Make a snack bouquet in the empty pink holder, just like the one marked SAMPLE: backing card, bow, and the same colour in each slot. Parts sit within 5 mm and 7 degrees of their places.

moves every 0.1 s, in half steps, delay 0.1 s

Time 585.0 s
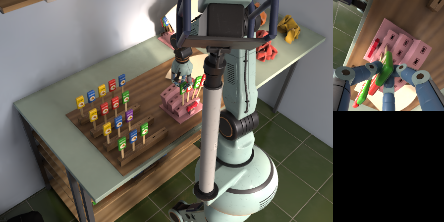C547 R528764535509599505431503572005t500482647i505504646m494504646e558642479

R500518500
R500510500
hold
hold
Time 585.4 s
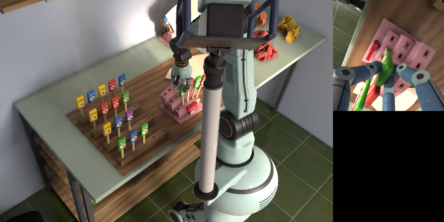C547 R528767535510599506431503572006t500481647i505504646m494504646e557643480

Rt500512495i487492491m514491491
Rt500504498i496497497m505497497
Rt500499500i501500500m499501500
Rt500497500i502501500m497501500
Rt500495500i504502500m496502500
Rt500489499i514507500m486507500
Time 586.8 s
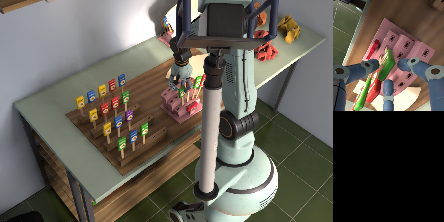C547 R528764535510599506431503572034t500475647i522512646m479512646e558642478

R455460503
R427476508498500501500
R405494514497500503500
R394502517496500506500
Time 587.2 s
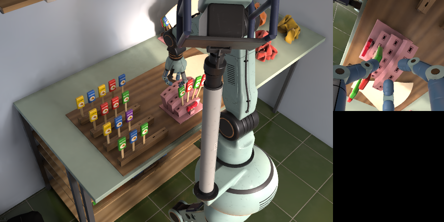C547 R516758535509599505430503572034t500475647i522512646m479512646e554644480

R394504517494502507500
R391506516495502509500
R394506517495500509500
R394508517495500509500
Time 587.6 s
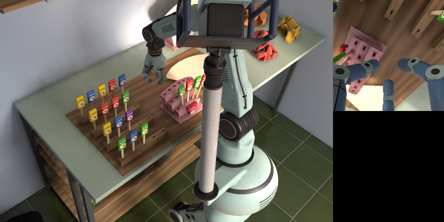C547 R495759538506600502431503572034t500475647i522512646m479512646e545648487

R394508517497502508500
R394510517497502508500
R394510517495502509500
R394512517495502509500
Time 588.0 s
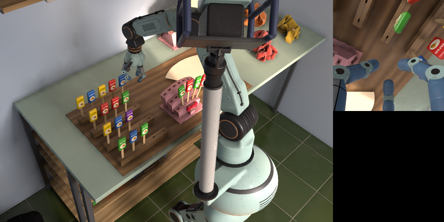C547 R469761542501600498432502573034t500475647i522512646m479512646e529660496

R398518517497500508500
R416534513
R439548510500500504500
R468552506
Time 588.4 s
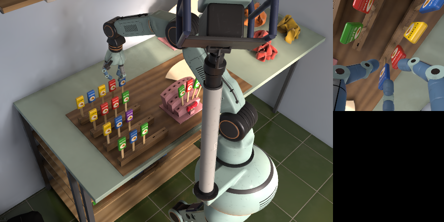C547 R451765545498600496432501573034t500475647i522512646m479512646e519669501

R491544504
R501526502
hold
R500502500
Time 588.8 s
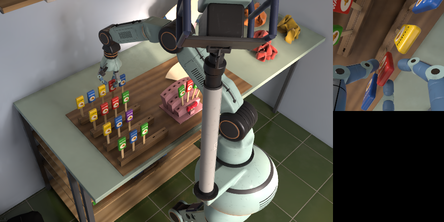C547 R447774545496600496432500573034t500475647i522512646m479512646e515675503

hold
Rt500505500i496498500m504498500
R499500503
R498500505500498500500t500505500
R497502503t500505500i496498500m504498500
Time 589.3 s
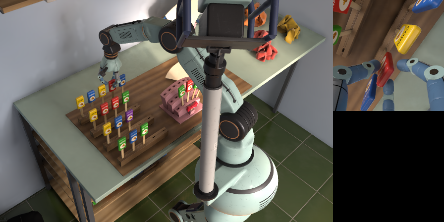C547 R447774546496600496432500573027t500479647i519511646m482511646e515675503

Rt500505500i496498500m504498500
Rt500499500m504498500
Rt500499499i496498500m504498500
Ri496498500m504498500
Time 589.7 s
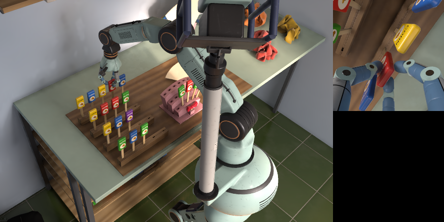C547 R446774546496600496431500573020t500480647i515509646m486509646e514675503

Ri496498500m504497500
Ri496498500m504497500
Ri496498500m504497500
R500496500i496497500m504497500
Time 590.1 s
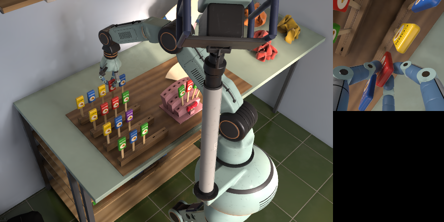C547 R446774546496600496431500573014t500480646i511507647m490506647e514676503

R500482500i496497500m500500499
R503464501i496497500m499500499
R510446498i495497500
R524434494t500504499i495497497m506497498
